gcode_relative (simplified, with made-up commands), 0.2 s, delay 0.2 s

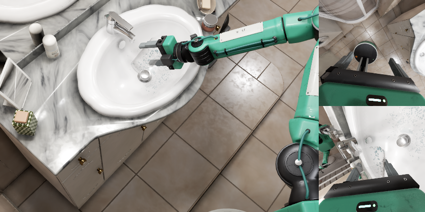R 397 -733 66, 75 -32 -58, -47 36 -81, 68. L 498 -65 377, 0 0 -100, 0 -100 0, 110. Camera 526 -69 1102, -13 -41 -90, -99 8 11

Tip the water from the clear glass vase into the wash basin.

T1 G91 G1 X8.4 Y6.8 Z17.1 A-7.4 B1.9 C3.4 S58.2
